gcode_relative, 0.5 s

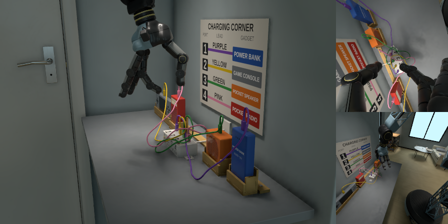R 659 456 218, 31 -8 -95, -95 4 -31, 46, tips 0 -39 176, 30 125 157, 0 31 178, -30 123 158. Camera 773 -483 393, -11 96 -27, 99 11 -2

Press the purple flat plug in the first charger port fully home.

G91 G1 X-4.0 Y55.6 Z-16.3 A0.9 B12.0 C17.3 S36.2
M100 (thumb) 0.0 0.4 -0.4
M100 (index) 0.0 -1.3 -0.4
M100 (middle) 0.0 0.1 -0.4
M100 (ring) 0.0 -0.9 0.0
